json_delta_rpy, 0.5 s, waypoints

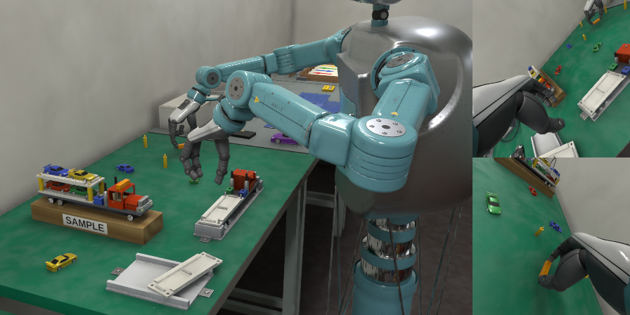R 587 -307 41, 0 0 -100, 84 54 0, 19, tips 15 23 124, 17 69 125, 6 44 69. L 473 251 168, 0 0 -100, -87 50 0, 37, tips 15 -21 124, 24 -72 125, 6 -73 125. Base. Camera 407 1248 589, 1 -93 -36, -100 -1 1

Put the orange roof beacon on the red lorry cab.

{"right": {"position": {"x": -54.2, "y": 85.6, "z": 79.4}, "rotation": {"roll": -0.1, "pitch": -0.2, "yaw": 36.1}, "grip": 0.04, "thumb": {"thumb_x": 2.1, "thumb_y": 26.0, "thumb_z": -8.0}, "index": {"index_x": 1.9, "index_y": -23.4, "index_z": -7.9}, "middle": {"middle_x": 0.0, "middle_y": 0.0, "middle_z": -4.4}}, "left": {"position": {"x": -0.1, "y": 0.1, "z": 0.0}, "grip": 0.39, "thumb": {"thumb_x": -0.5, "thumb_y": 0.1, "thumb_z": 0.4}, "index": {"index_x": 0.5, "index_y": -0.9, "index_z": 0.5}}}
